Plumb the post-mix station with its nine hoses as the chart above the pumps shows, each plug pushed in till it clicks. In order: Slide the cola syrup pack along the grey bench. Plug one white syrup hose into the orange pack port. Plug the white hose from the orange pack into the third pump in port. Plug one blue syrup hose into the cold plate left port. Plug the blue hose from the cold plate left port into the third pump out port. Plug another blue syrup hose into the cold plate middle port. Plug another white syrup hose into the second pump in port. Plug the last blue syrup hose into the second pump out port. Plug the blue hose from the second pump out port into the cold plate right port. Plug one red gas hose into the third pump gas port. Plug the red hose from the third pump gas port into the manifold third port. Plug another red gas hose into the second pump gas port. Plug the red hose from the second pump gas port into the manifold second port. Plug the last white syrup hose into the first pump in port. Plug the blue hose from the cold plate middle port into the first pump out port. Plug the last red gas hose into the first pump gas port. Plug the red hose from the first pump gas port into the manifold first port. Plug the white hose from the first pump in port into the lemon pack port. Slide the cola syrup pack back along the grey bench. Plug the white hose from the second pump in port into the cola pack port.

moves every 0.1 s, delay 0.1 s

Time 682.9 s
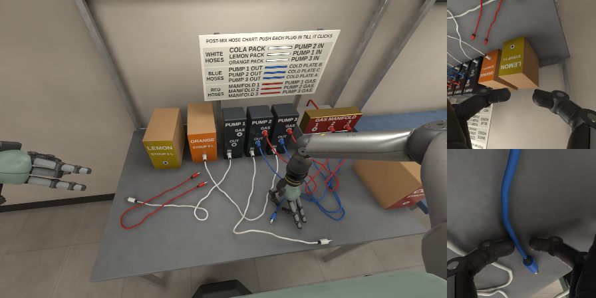C548 R560684331484595473562488422016t500483628i523599632m500516631r477603629e610567309 L390602325531574559411500546025t500522629i523397629m500479630r477398629e356560210

R496501496499502503500
Rt500499502
hold
Rt500499503
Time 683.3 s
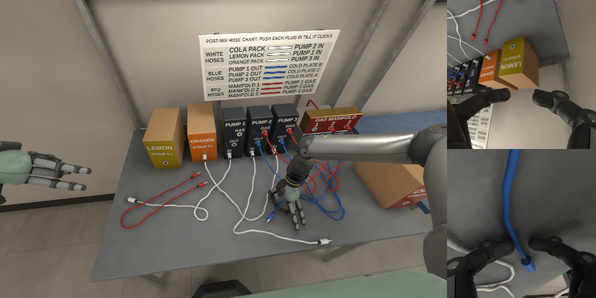C548 R558684330480594473560490421016t500482628i523602629m500516631r477603629e611567308 L390602325531574559411500546025t500522629i523397629m500479630r477398629e356560210

hold
R500501498499500500500t500497503m500501500
Rt500496503
R500500498
